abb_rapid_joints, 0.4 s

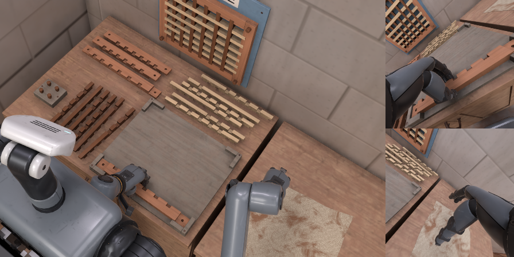R joints -5 48 10 137 43 -88 25, 472 -343 1073, -1 0 -100, 100 3 -1, 96, tips 17 -13 122, 29 106 123, 6 107 125, -13 40 67. L joints 5 30 -79 130 -30 -94 81, 306 -4 904, 6 -3 -100, -100 -3 -6, 27, tips 17 -26 123, 26 -70 124, 6 -70 124, -13 -42 57. Torso joints 739. Base. Camera -75 -387 2264, 43 24 -87, 59 -81 7
T_ROB_R: MoveAbsJ [-5.1,48.4,9.5,136.5,43.3,-87.6,25.2], vmax, fine, tool0;
T_ROB_R: g_MoveTo 96.0;
T_ROB_R: Set_thumb [16.9,-12.9,121.9];
T_ROB_R: Set_index [29.1,106.0,123.5];
T_ROB_R: Set_middle [5.6,107.1,124.6];
T_ROB_R: Set_ring [-13.1,40.0,66.9];
T_ROB_L: MoveAbsJ [4.9,30.0,-79.3,129.5,-30.0,-93.8,80.6], vmax, fine, tool0;
T_ROB_L: g_MoveTo 27.5;
T_ROB_L: Set_thumb [16.6,-26.0,123.2];
T_ROB_L: Set_index [25.6,-69.9,124.4];
T_ROB_L: Set_middle [5.6,-70.0,124.1];
T_ROB_L: Set_ring [-13.5,-42.2,56.8];
Set_torso [739.1];
Set_base [0.0,0.0,0.0];

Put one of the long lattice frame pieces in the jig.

T_ROB_R: Set_thumb [16.8,-12.7,121.9];
T_ROB_R: Set_index [29.1,105.9,123.5];
T_ROB_R: Set_middle [5.6,107.0,124.6];
T_ROB_R: Set_ring [-12.9,40.0,66.9];
T_ROB_L: MoveAbsJ [4.9,30.0,-79.3,129.4,-30.0,-93.5,80.7], vmax, fine, tool0;
T_ROB_L: g_MoveTo 31.9;
T_ROB_L: Set_thumb [16.7,-23.4,123.6];
T_ROB_L: Set_index [25.7,-72.8,124.6];
T_ROB_L: Set_middle [5.6,-72.8,124.4];
T_ROB_L: Set_ring [-13.5,-41.4,56.8];
